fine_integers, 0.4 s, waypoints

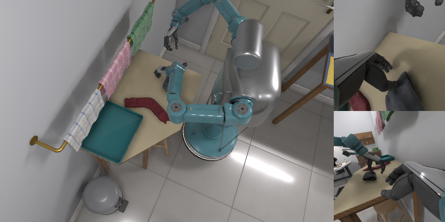R 436 -284 879, -42 72 -55, 80 58 16, 26, tips 15 26 124, 21 67 125, 4 67 125. L 471 -72 840, -8 4 -100, -89 45 9, 41, tips 15 -19 124, 21 -75 125, 4 -75 126. Base. Camera 464 761 2213, -3 -41 -91, -99 -14 10
43588,-28384,87943,-9303,-20385,-6975,2606,1525,2618,12430,2082,6717,12527,401,6732,12502,47077,-7199,83964,16195,-26342,-1201,4075,1511,-1879,12424,2100,-7452,12522,435,-7457,12555,0,0,0

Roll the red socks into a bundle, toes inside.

43586,-28388,87940,-9303,-20387,-6972,2634,1522,2631,12430,2095,6784,12538,402,6754,12470,47125,-7299,84075,16383,-27017,473,4120,1521,-1850,12427,2104,-7531,12534,438,-7461,12551,0,0,0
